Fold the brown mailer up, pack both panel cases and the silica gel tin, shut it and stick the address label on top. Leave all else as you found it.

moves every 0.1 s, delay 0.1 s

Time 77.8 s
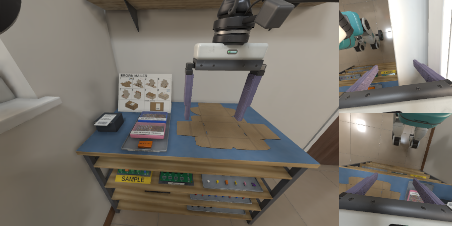C530 R531544317500600500400500504128e589491271 L389530273500600500400500504128e461487275 E502530

hold
R500497500 L500497500
R500491500e500491500 L500491500e500491500
R500482500e500482500 L500483500e500482500
R500477500e500478500 L500477500e500478500
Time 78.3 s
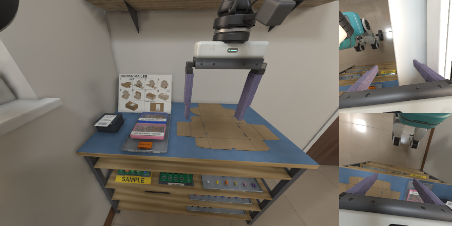C530 R531543317500600500400500504128e588492271 L389530273500600500400500504128e460488275 E502530

R500476500e499478500 L500475500e499478499
R500477500e499479500 L500477500e499479499
R500481500e500481500 L500482500e500481500
R500489500e502483501 L500489500e502484502
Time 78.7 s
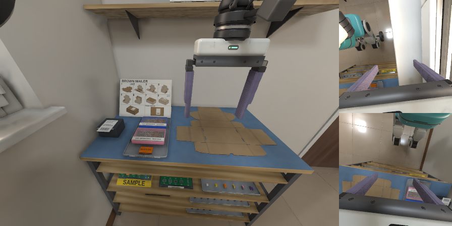C530 R531542317500600500400500504128e588490271 L389529273500600500400500504128e460487275 E502530

L500496500
hold
hold
hold
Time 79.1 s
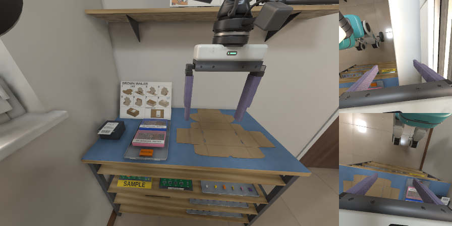C530 R531544317500600500400500504128e589491271 L389530273500600500400500504128e461487275 E502530

hold
Le498503504
Le495510512
Le493515518
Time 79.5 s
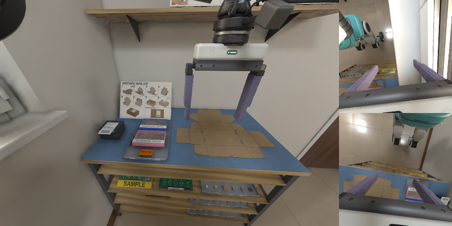C530 R531544317500600500400500504128e589491271 L389530273500600500400500504128e460488276 E502530

Le491518520
Le490517517
hold
hold
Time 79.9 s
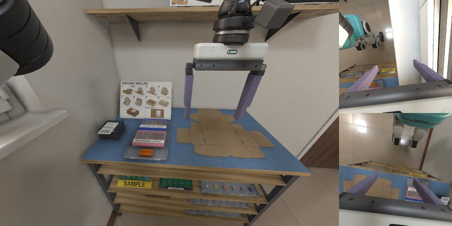C530 R531544317500600500400500504128e589490271 L389530273500600500400500504128e457495284 E502530

hold
B500500498
B500500491
B500500482
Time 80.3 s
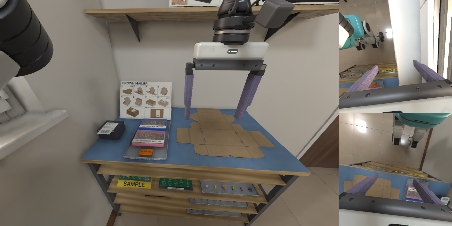C530 R531544317500600500400500504128e589490271 L389530273500600500400500504128e456495284 E502530

B499500473
R501500500 L501500501 B499500464
B499500456
R501500500 B499500448
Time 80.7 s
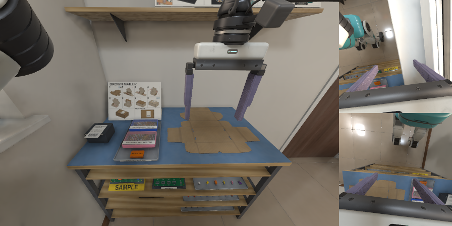C530 R531544317500600500400500504128e589490271 L390530273500600500400500504128e456495284 E502530

B499500441
B499500435
B498500431
B498500427
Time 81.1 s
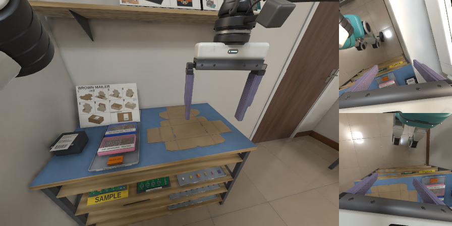C530 R531544316500600500400500504128e589491271 L390530273500600500400500504128e456495284 E502530

R501499499 L501499500 B498500424
B499500422
R500500500 L500500500 B499500421
B498500422
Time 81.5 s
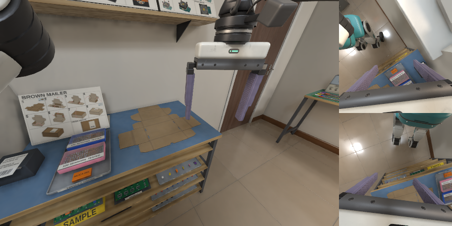C530 R531543316500600500400500504128e587491273 L390530273500600500400500504128e454495283 E502530

B498500423
B498501426
B499501430
B499500435
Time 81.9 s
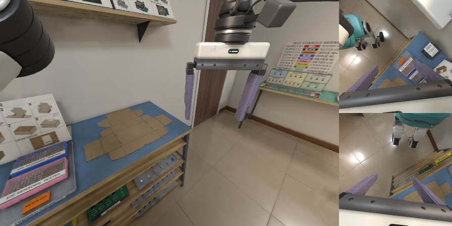C530 R531543316500600500400500504128e587491273 L390530273500600500400500504128e454495283 E502530

B499500441
B499500448
B499500455
R499500500 B499500463
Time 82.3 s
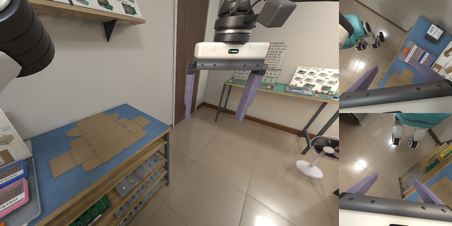C530 R531543316500600500400500504128e589491271 L390530273500600500400500504128e456495284 E502530

B499500471
R499500500 L499500499 B500500480
B500500490
R499500501 B503500496
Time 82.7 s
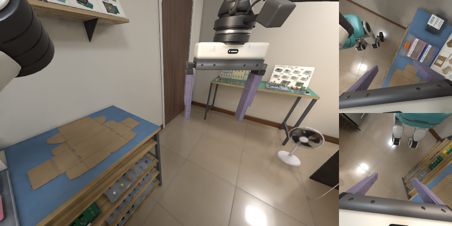C530 R531543316500600500400500504128e588491271 L389530273500600500400500504128e456495284 E502530

B514500493
B528499485
B541499478
B551499473
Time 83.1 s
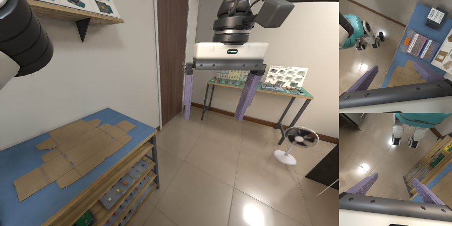C530 R531543317500600500400500504128e588491270 L389530273500600500400500504128e456495282 E502530

B557499470
R500500500 B558498469
B555498470
R501500499 B548499474
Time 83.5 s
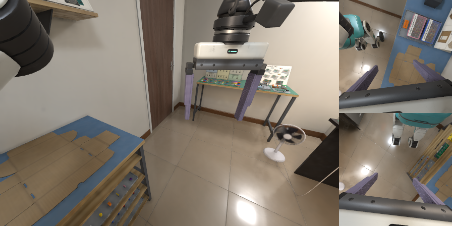C530 R531543316500600500400500504128e588490268 L389530273500600500400500504128e455495280 E502530

B537499479
B524499486
B510500495
R499499498 B503500505
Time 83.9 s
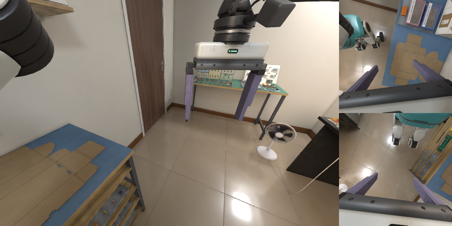C530 R531544316500600500400500504128e588490270 L389530273500600499400500504128e456495283 E502530

B504500516
B509500527
L499501501 B514501537
B518501547
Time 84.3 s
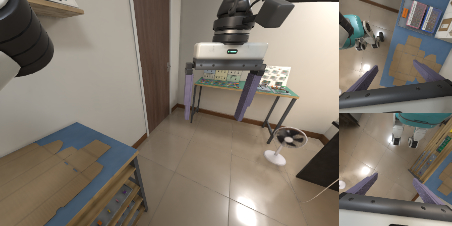C530 R531544317500600500400500504128e588491271 L389530273500600500400500504128e456495284 E502530

B521501555
R499500501 B524501562
R499500501 L500500500 B526502568
B528502573
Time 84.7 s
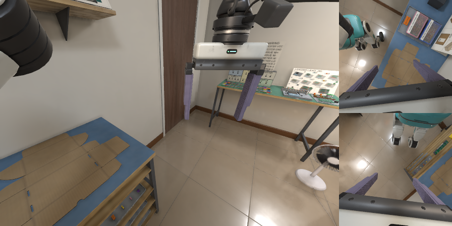C530 R530543317500600500400500504128e590491267 L389530272500600500400500504128e458495284 E502530

B528502575
B528502575
B527502574
B526502571
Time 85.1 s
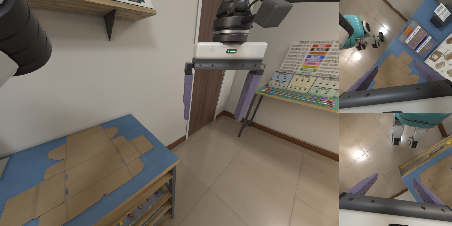C530 R530543317500600500400500504128e588490271 L389530272500600500400500504128e456495284 E502530

B525501567
B522501560
B519501552
B516501543
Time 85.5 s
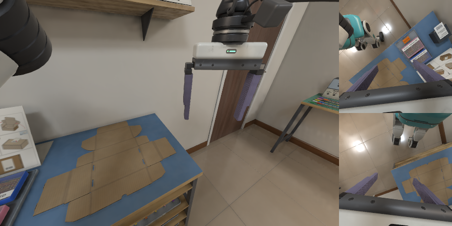C530 R530544317500600500400500504128e589490268 L389530272500600500400500504128e457495284 E502530

B513500534
R501500500 L501500500 B508500523
B504500511
R501499498 L501499500
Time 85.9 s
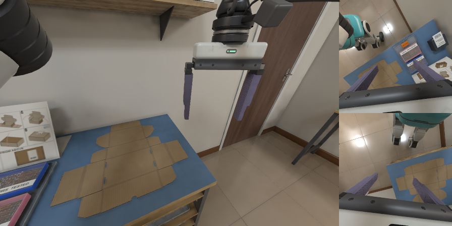C530 R530543317500600500400500504128e588490271 L389530272500600500400500504128e456495284 E502530

R501500499 B500500501
B501500503
B502500505
B503500506
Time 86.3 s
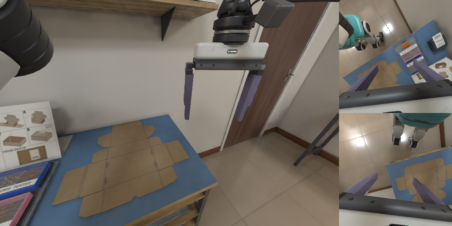C530 R531544317500600500400500504128e589491271 L389530273500600500400500504128e456495284 E502530

B503500507
B503500509
B504500510
B504500511
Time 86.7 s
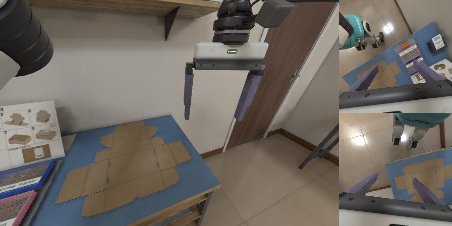C530 R531544317500600500400500504128e589491270 L389530273500600500400500504128e456495284 E502530

B505500512
B505500514
B505500515
B505500515
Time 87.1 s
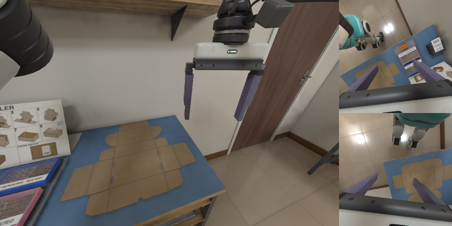C530 R531544317500600500400500504128e589491271 L389530273500600500400500504128e456495284 E502530

B506500515
B506500516
B506500517
B506500517
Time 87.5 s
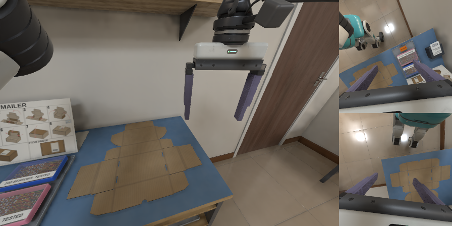C530 R531544317500600500400500504128e589491271 L389530273500600500400500504128e456495284 E502530

B507500517
B507501517
B506501517
B506500517
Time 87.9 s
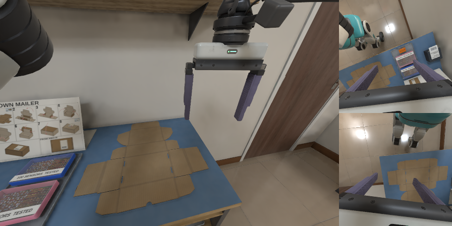C530 R531544317500600500400500504128e589491271 L389530273500600500400500504128e456495284 E502530

B506500516
B506500516
B506500515
B506500515
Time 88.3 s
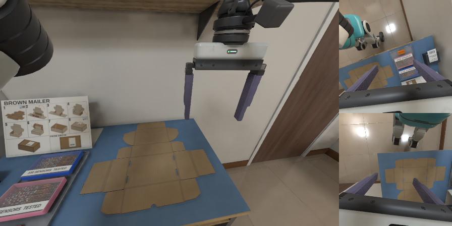C530 R531544317500600500400500504128e589491271 L389530273500600500400500504128e456495284 E502530

B505500514
B504500513
B504500512
B504500510
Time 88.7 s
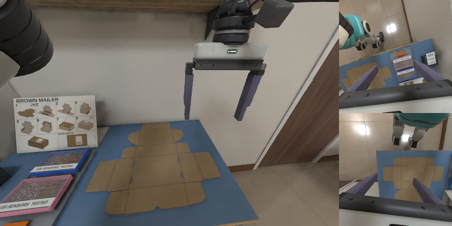C530 R531544317500600500400500504128e589491270 L389530273500600500400500504128e457495284 E502530

B504500509
B503500508
B502500507
B502500505
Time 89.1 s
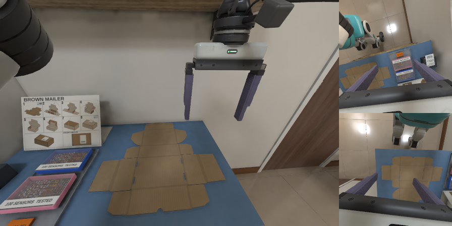C530 R531544317500600500400500504128e589491271 L389530273500600500400500504128e456495284 E502530

B502500504
hold
hold
hold
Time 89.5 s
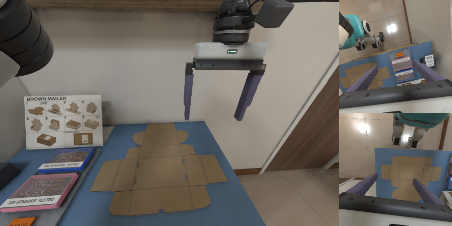C530 R531544317500600500400500504128e589491271 L389530273500600500400500504128e456495284 E502530

hold
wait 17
B501500503
B501500507
B501500508
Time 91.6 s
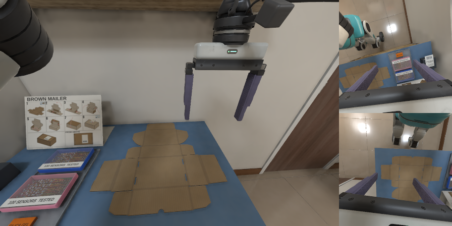C530 R531544317500600500400500504128e588491271 L389530273500600500400500504128e456495284 E502530

hold
hold
hold
hold
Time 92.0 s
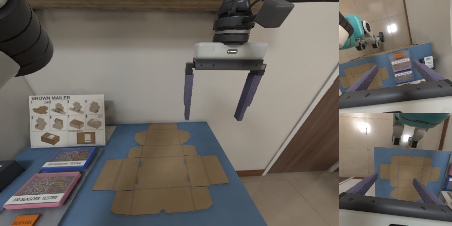C530 R531544317500600500400500504128e589491271 L389530273500600500400500504128e456495284 E502530

hold
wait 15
B500500502
B500500512
B500500525
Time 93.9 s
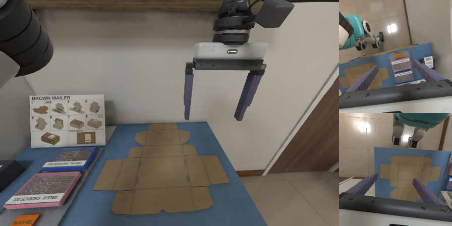C530 R531544317500600500400500504128e588491271 L389530273500600500400500504128e456495284 E502530

B500500530
R499500500 B500500523
hold
hold
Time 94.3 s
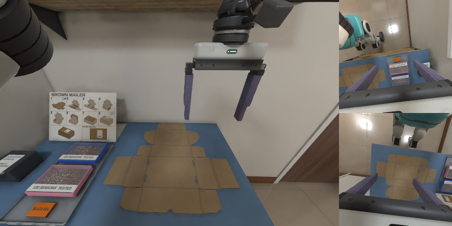C530 R531544317500600500400500504128e589491271 L389530273500600500400500504128e456495284 E502530

hold
hold
hold
E503507
E514528
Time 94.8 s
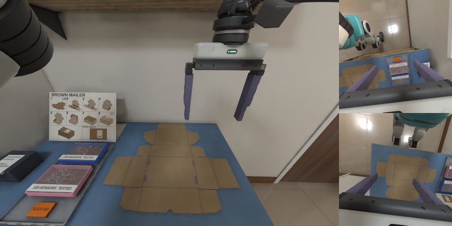C530 R531544317500600500400500504128e589491271 L389530273500600500400500504128e456495284 E502530

E527555
E536572
E533568
E522545
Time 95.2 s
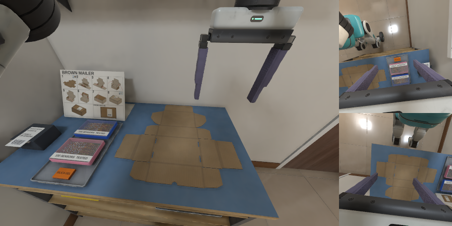C543 R541539314500600500401500515128e593486262 L395525287500600500401500515128e463490291 E509544

hold
hold
hold
hold
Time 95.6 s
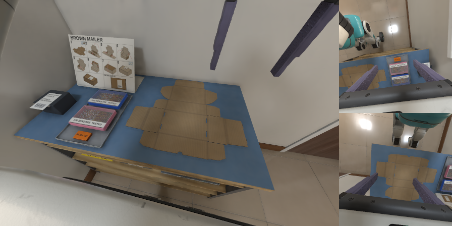C550 R545536313500600500402500521128e595483258 L399523294500600500402500521128e466488294 E512550

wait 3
L499500500
L498500499
L495501497499499501500
L493501495498498502500e495505507
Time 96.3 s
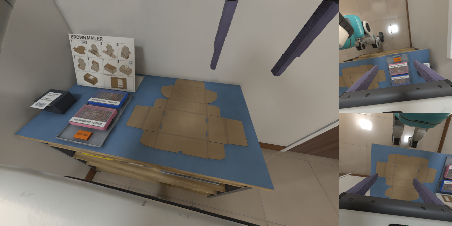C550 R545536313500600500402500521128e595483258 L398523294500600500402500521128e466488294 E512550

L491501494498497503500e493508509
L489501493498497503500e492508509
L487501490497496503500e490508510
L485500488496495504500e489510512
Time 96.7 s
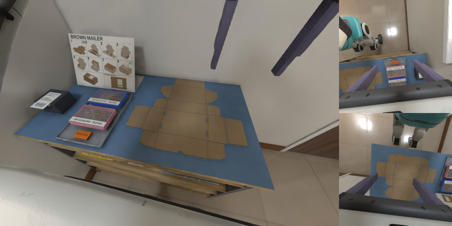C550 R545536313500600500402500521128e594483258 L393523290495600496401496515128e462491299 E512550

L484500486496495505500e487513513
L483499484495495506500e486515514
L482497482493495507500e484517514
L482495480492494508500e483519514
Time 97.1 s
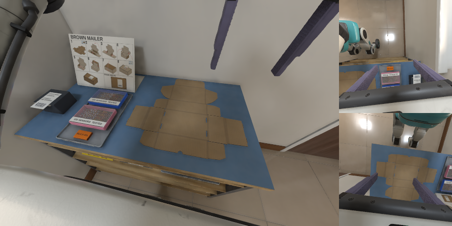C550 R545536313500600500402500521128e595484258 L385523283487598487401488508128e456498305 E512550

L482493478492493509500e481521514
L483490477491493510500e479522514
L485487475489493511500e477526514
L487484474487493512500e475529513
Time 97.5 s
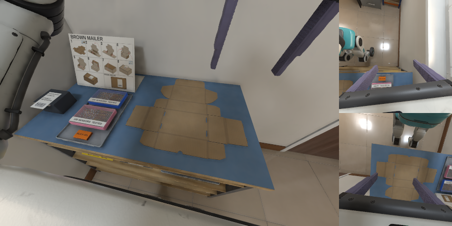C550 R545536313500600500402500521128e595483258 L378518273474592472404473500128e446508311 E512550

L489480474485493512500e473530511
L493475474484493513500e471530508
L498471476482493514500e470534506
L503467479480492515500e469535503
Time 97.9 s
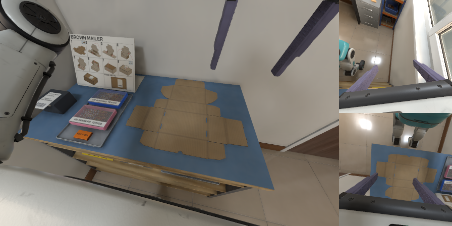C550 R545537313500600500402500521128e595483258 L375509262462578451410456499128e437518314 E512550

L508463484478492515500e469534500
L514461489476492516500e465536496
L520459496475492516500e463535492
L526459505473492516500e464535488
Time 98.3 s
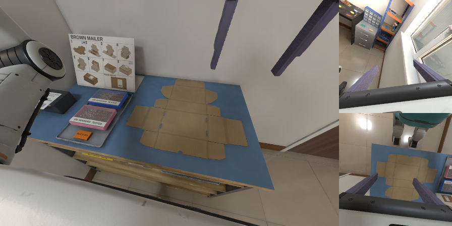C550 R545536313500600500402500521128e595483258 L381489256454540421425434510128e419537313 E512550

L533461514471491516500e463532484
L539465524469490517500e461530479
L543471534467489517500e462529475
L546480544466488517500e462524471
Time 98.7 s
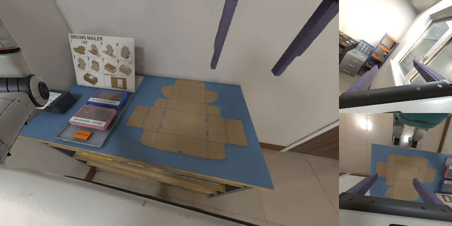C550 R545536313500600500402500521128e595483258 L398474267463487408441427535128e402551304 E512550

L548490552465486517500e461519467
L549500559463485517500e462514464
L548509563461483517500e462505461
L544515564461480517500e462494459
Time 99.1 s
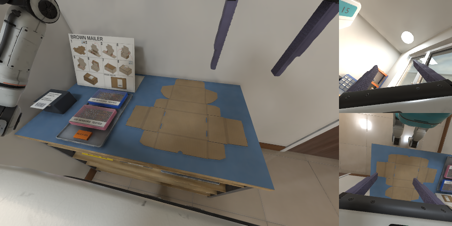C550 R545537313500600500402500521128e595484258 L417473289488437423448438559128e390557293 E512550

L538517563462477516500e465486459
L533518562464474515500e470477462
L529521562466471516500e473472461
L523526562468469518500e477467462
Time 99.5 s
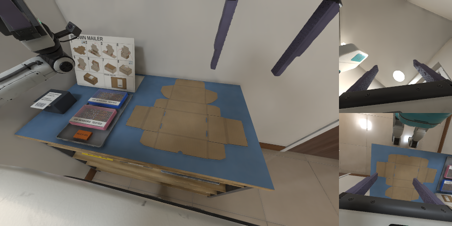C550 R545536313500600500402500521128e595484258 L433481318527407474436462567128e375551276 E512550

L516535561469468520500
L508547557470467523500
L499561552470468526500
L489573543470470528500e495459460
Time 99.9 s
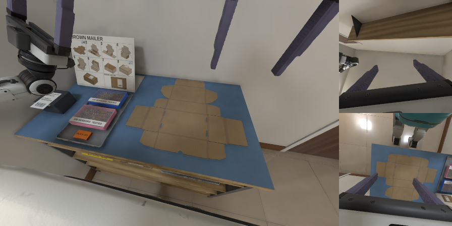C550 R545536313500600500402500521128e595483258 L438504347555429545417464543128e365531255 E512550

L478584531470472530500e500460460
L467592516469474531500e505458460
L459601500465478530500e509459462
L457600484463483526500e511466466
